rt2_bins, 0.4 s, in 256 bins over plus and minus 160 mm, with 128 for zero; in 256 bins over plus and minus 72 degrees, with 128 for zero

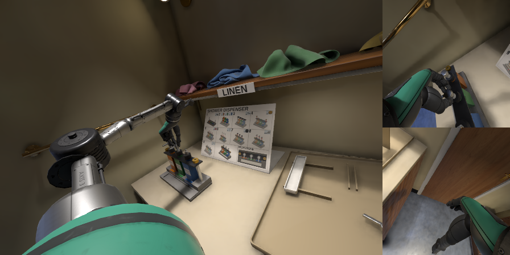R 448 -217 94, 0 0 -100, 100 1 0, 96, tips 15 -12 123, 21 106 124, 4 106 125, -13 107 122, -28 104 102. L 309 735 197, 0 -1 -100, 39 -92 1, 16, tips 15 -31 124, 23 -62 125, 6 -63 124, -10 -43 56, -22 -42 51. Base. Head 67 9. Camera 176 86 439, 32 91 -27, 88 -39 -27

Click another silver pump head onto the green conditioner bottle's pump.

0 128 128 128 128 128 128 0 128 128 128 128 128 128 128 128 128 128 128 128 128 128 128 128 128 130 128 128 128 250 128 130 130 128 126 129 128 127 129 128 128 128 128 128 128 128 128 128 128 128
